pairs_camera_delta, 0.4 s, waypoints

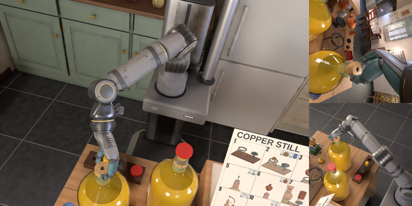R -144 182 705, -40 78 49, 55 63 -56, 37, tips 13 12 105, 18 62 105, 4 60 105. Base. Camera 970, 11 -71 -70

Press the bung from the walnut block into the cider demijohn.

position x=-1 y=+13 z=+13 grip=-15 thumb thumb_x=+0 thumb_y=+14 thumb_z=-2 index index_x=+0 index_y=-9 index_z=-2 middle middle_x=+0 middle_y=-5 middle_z=-2 | base forward=+0 left=+0 turn_left=+0.0
